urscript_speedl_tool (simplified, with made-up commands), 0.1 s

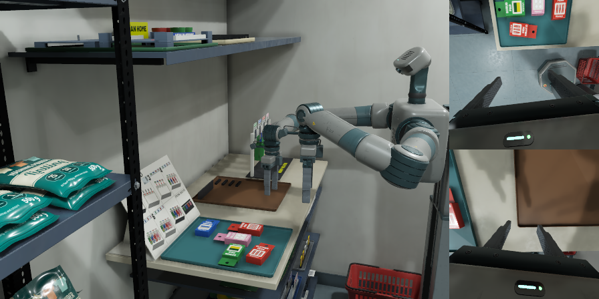R 196 693 1850, -1 100 0, 48 0 88, 72. L 265 520 1368, 0 100 0, 23 0 97, 128. Base. Camera 788, 0 26 96, 100 2 0

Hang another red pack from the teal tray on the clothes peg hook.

right: speedl(in_tool([-0.001, 0.010, -0.003, 0.00, 0.00, 0.00]), a=5)
right: rq_move(111)
left: speedl(in_tool([-0.004, 0.010, -0.006, 0.00, 0.00, 0.00]), a=5)
left: rq_move(0)
set_base([0.020, 0.033, 0.04])
